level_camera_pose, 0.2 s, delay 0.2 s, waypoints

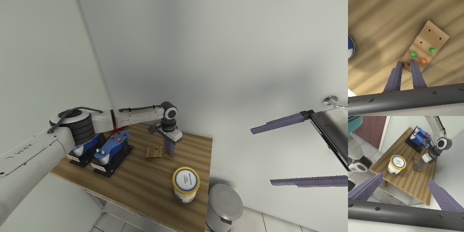R 250 265 214, -74 62 26, 3 -36 93, 128. L -25 509 419, 0 100 0, -70 0 71, 23. Base. Camera 536, 0 55 83, 100 0 0
R562566304426562526503464593128 L494627355500600500430500571023 B500500500

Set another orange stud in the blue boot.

L494627355500600500429500571009
